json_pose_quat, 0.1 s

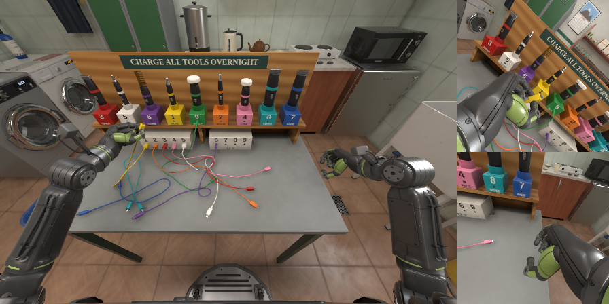R 447 -338 114, 17 42 -89, 96 -28 5, 17, tips 17 25 107, 17 69 107, 6 44 74, -10 40 66, -21 39 60. L 522 290 236, 65 -73 -21, -75 -66 0, 4, tips 18 -33 107, 18 -59 109, 7 -45 63, -10 -44 56, -22 -42 50. Base. Head 0 46. Camera 101 0 557, 70 0 -72, 0 -100 0
{"right": {"position": [0.447, -0.338, 0.114], "rotation": [0.120, -0.773, -0.589, -0.202], "gripper": 0.017, "thumb": [0.017, 0.025, 0.107], "index": [0.017, 0.069, 0.107], "middle": [0.006, 0.044, 0.074], "ring": [-0.010, 0.040, 0.066], "little": [-0.021, 0.039, 0.060]}, "left": {"position": [0.522, 0.290, 0.236], "rotation": [0.259, 0.708, -0.317, 0.575], "gripper": 0.004, "thumb": [0.018, -0.033, 0.107], "index": [0.018, -0.059, 0.109], "middle": [0.007, -0.045, 0.063], "ring": [-0.010, -0.044, 0.056], "little": [-0.022, -0.042, 0.050]}, "base": [0.000, 0.000, 0.000], "head": [0.000, 0.801]}

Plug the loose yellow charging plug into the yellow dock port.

{"right": {"little": [-0.022, 0.040, 0.059]}, "left": {"position": [0.529, 0.282, 0.230], "rotation": [0.202, 0.754, -0.279, 0.560], "gripper": 0.000, "thumb": [0.019, -0.051, 0.096], "index": [0.023, -0.039, 0.096], "ring": [-0.010, -0.044, 0.055], "little": [-0.021, -0.042, 0.051]}, "head": [-0.002, 0.800]}
